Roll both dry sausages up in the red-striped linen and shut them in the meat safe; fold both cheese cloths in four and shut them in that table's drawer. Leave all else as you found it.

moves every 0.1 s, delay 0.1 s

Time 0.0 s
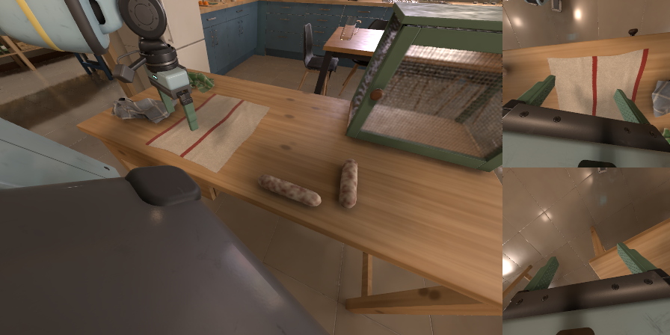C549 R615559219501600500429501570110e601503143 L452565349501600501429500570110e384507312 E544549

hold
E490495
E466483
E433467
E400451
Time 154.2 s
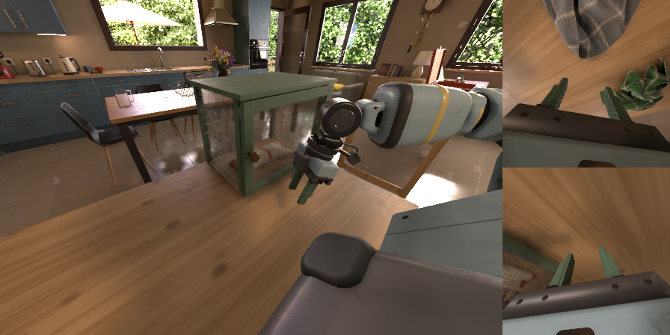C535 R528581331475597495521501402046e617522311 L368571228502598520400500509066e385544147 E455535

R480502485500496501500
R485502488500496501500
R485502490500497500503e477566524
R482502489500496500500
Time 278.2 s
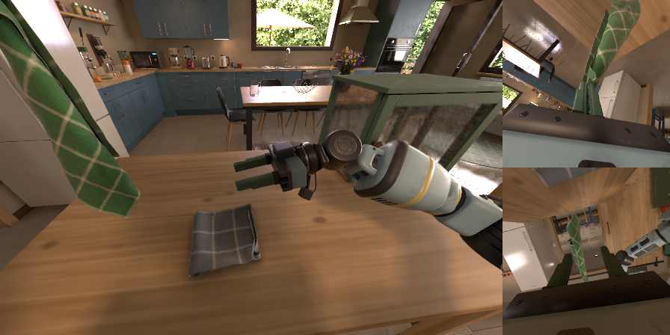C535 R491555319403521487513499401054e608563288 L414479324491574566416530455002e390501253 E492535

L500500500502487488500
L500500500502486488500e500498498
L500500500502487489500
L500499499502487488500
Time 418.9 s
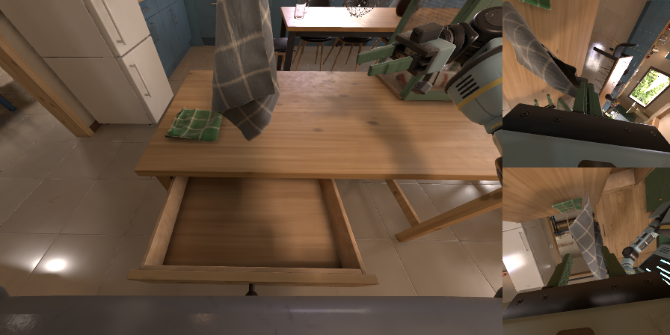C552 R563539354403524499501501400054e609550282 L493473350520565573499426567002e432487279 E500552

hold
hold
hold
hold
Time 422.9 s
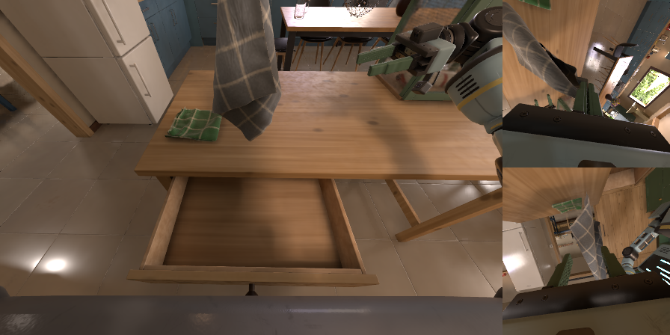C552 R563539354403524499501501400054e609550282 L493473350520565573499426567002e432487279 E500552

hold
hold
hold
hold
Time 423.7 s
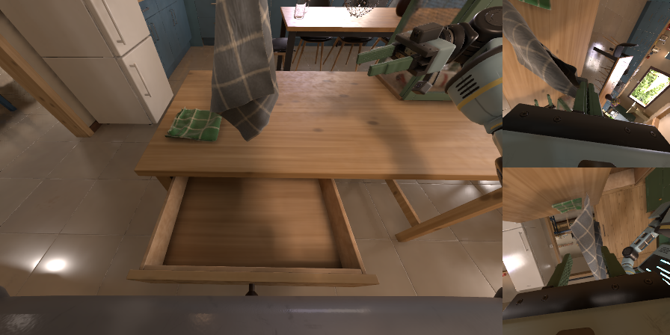C552 R563539354403524499501501400054e609550282 L493473350520565573499426567002e432487279 E500552

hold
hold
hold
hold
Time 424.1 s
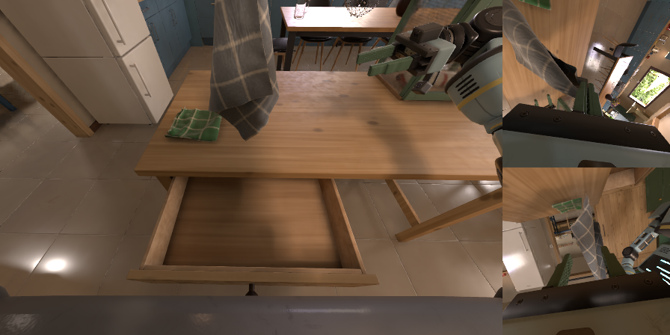C552 R563539354403524499501501400054e609550282 L493473350520565573499426567002e432487279 E500552

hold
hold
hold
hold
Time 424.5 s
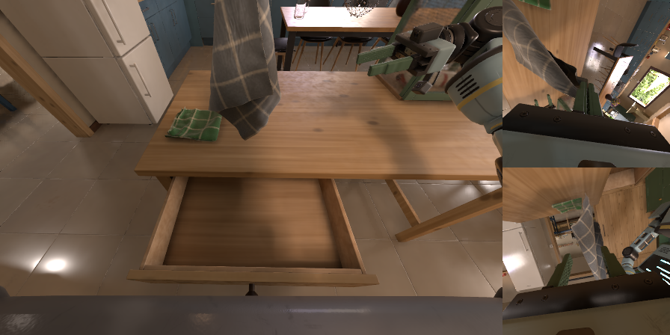C552 R563539354403524499501501400054e609550282 L493473350520565573499426567002e432487279 E500552

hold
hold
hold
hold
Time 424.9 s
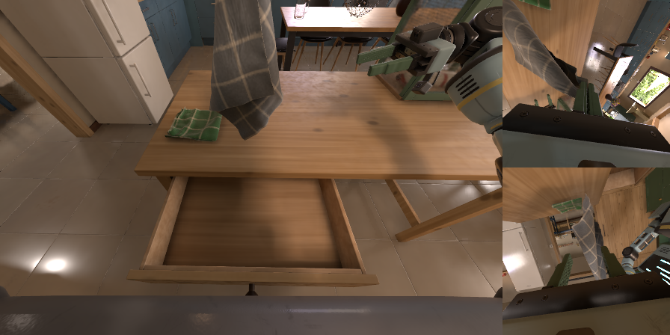C552 R563539354403524499501501400054e609550282 L493473350520565573499426567002e432487279 E500552

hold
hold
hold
R497500498
R494499495500500500495
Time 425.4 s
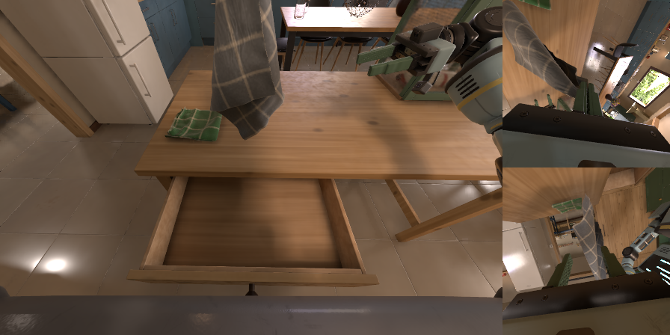C552 R563539354403524499501501400054e609550282 L493473350520565573499426567002e432487279 E500552

R489499491
R485499487499501501494
R481499482
R478499480500501501494
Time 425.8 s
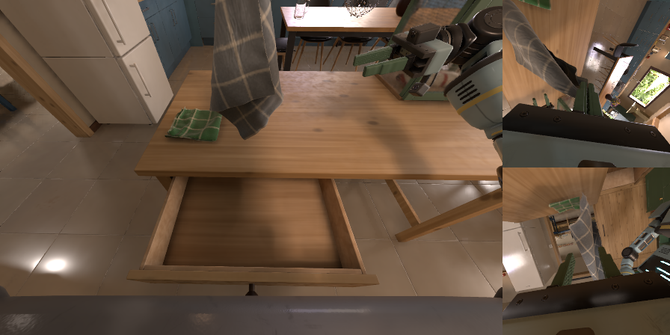C552 R558539350403524499501500400044e612553279 L493473350520565573499426567002e432487279 E500552

R476498479500501502500
R475498479500501502495e511509488
R476499482
R478500486
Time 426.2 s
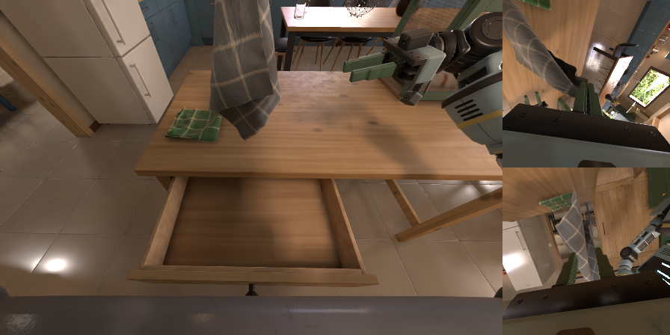C552 R548538342402522501499500400033e617559273 L493473350520565573499426567002e431487279 E500552

R479501491500500501500
R480502495
R480503498
R480504500
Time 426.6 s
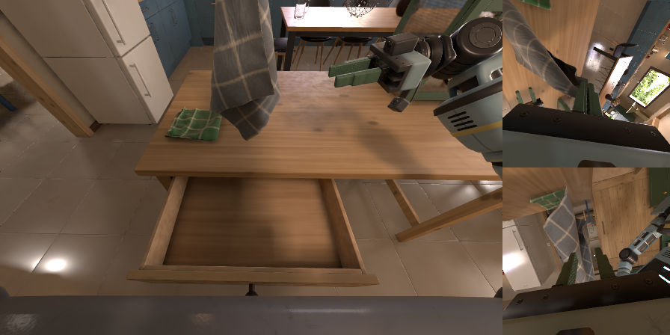C552 R539539337402521501499500400033e617561272 L493473350520565573499426567002e432487279 E500552

R481504501
R481505501500500500497
R481505502
R482504502e494500505
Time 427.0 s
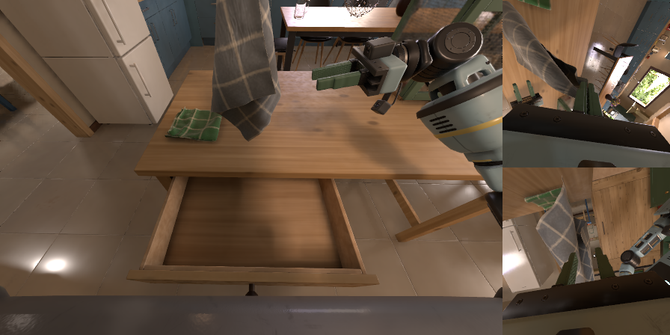C552 R530540338402521501499500400030e614563274 L493473350520565573499426567002e432487279 E500552

R484503501
R487502500
R490502501
R494501501
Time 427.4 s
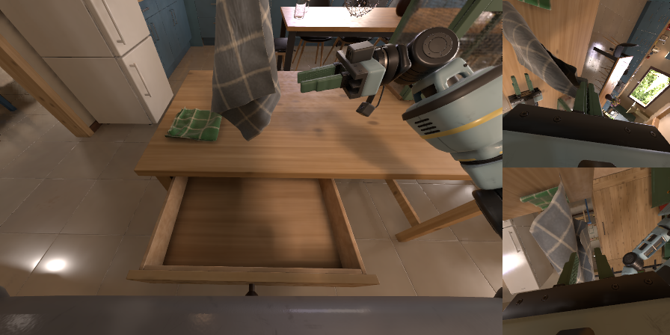C552 R523542338402521501499500400030e611563277 L493473350520565573499426567002e432487279 E500552

R497501500
hold
R500500500
hold
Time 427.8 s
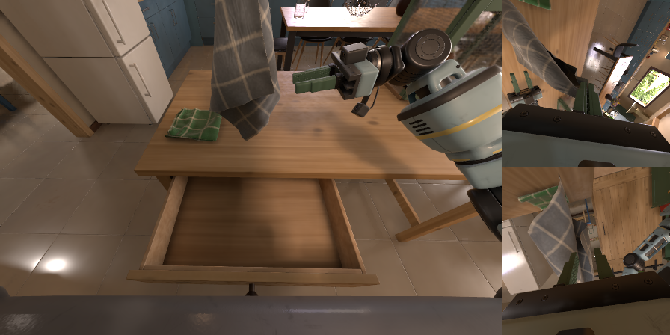C552 R521542338402521501499500400030e610564277 L493473350520565573499426567002e432487279 E500552

hold
hold
hold
hold
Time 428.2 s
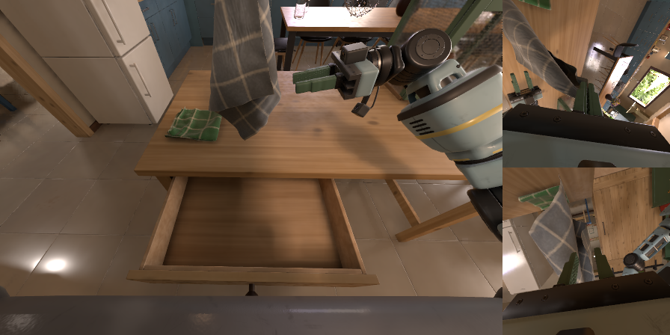C552 R522542338402521501499500400030e610564277 L493473350520565573499426567002e432487279 E500552

hold
hold
hold
hold
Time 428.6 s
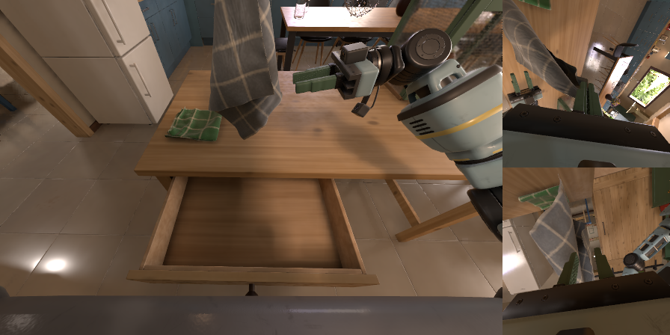C552 R522542338402521501499500400030e610564277 L493473350520565573499426567002e432487279 E500552

hold
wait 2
R499500500
R497501499
R494501498
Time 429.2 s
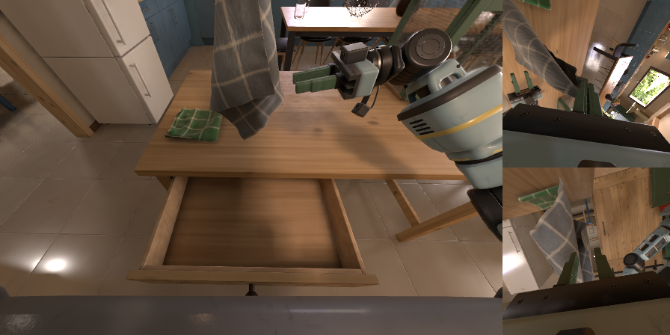C552 R521542338402521501499500400030e610564277 L493473350520565573499426567002e432487279 E500552

R492502497
R490502496
R489503496
R488503497
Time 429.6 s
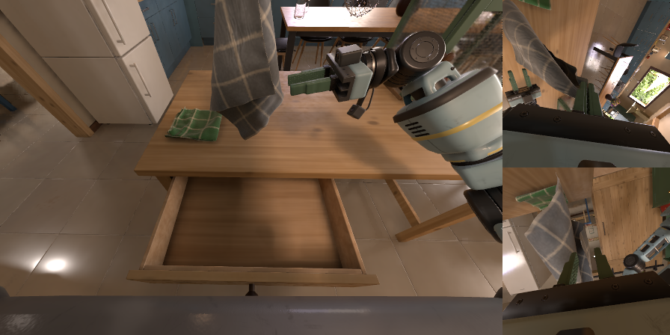C552 R518543337402521501499500400030e609564277 L493473350520565573499426567002e432487279 E500552

R488503498
R489502499
R490502500
R491501500
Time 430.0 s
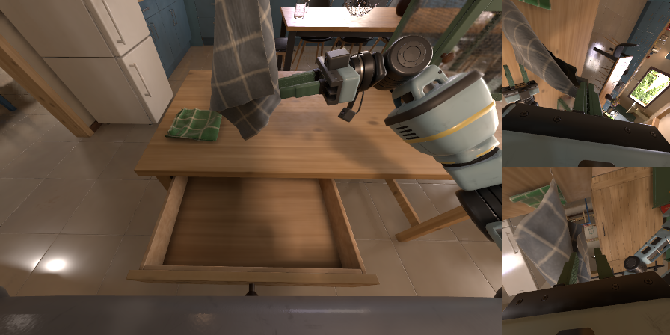C552 R513544336402521501499500400030e607565279 L493473350520565573499426567002e432487279 E500552

R490502500
R490502500e497498503
R490502500
R492501500
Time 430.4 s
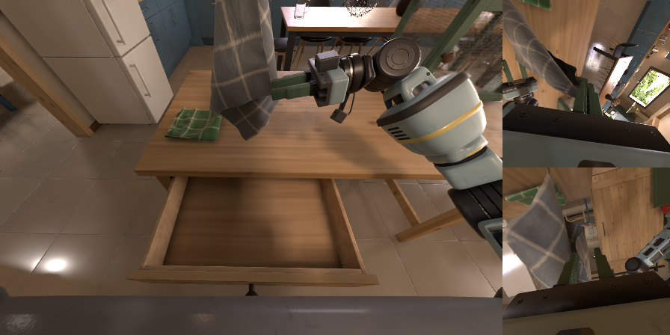C552 R509545336402521501499500400030e605566280 L493473350520565573499426567002e432487279 E500552

R493501500
R495501500
R496501500
hold
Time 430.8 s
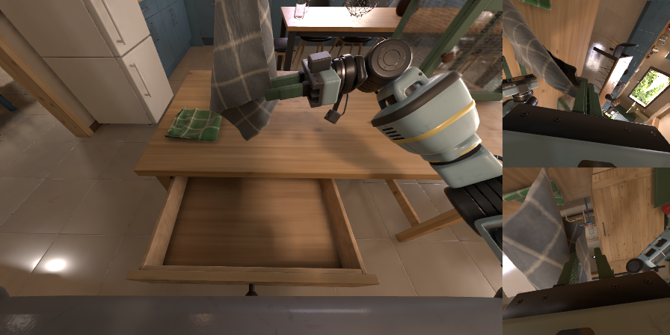C552 R506545336402521501499500400030e604565281 L493473350520565573499426567002e432487279 E500552

hold
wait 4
R500500501499500500494
R500500502499500500488
R499500502
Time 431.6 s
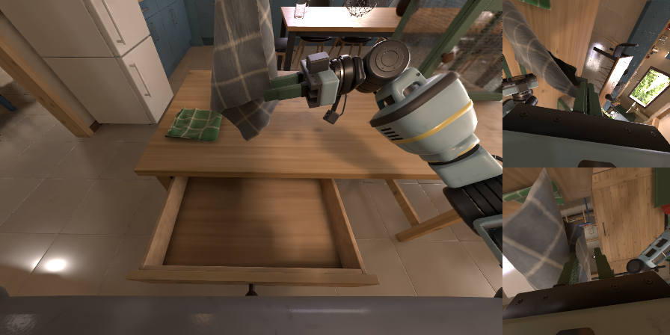C552 R505545336402521501499500400030e603566281 L493473350520565573499426567002e432487279 E500552

R499500502500500500494
hold
R500500502500500500496
R500500502
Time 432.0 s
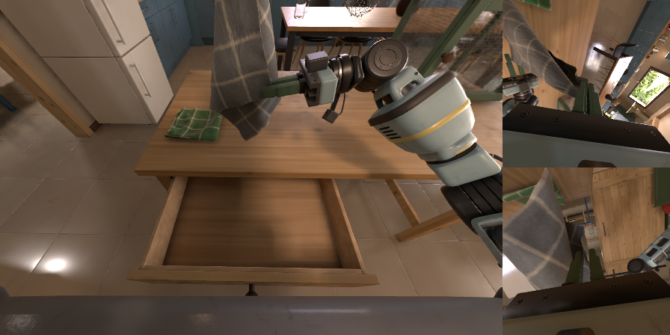C552 R505545337402521501499500400012e603565281 L493473350520565573499426567002e432487279 E500552

R500500502500500500495
hold
R499500501
R499500501
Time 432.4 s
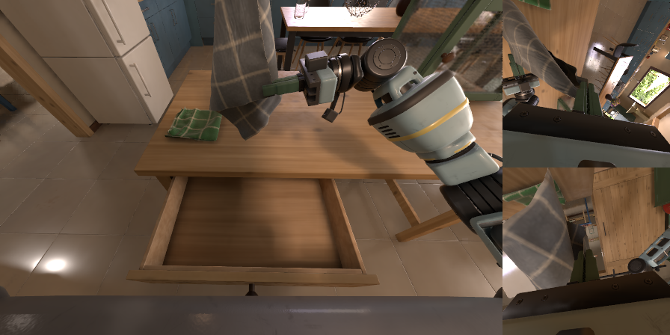C552 R505545338402521501499500400002e602565282 L493473350520565573499426567002e432487279 E500552

hold
hold
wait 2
R502498501500500499500
R504495501500500498500 L499499500
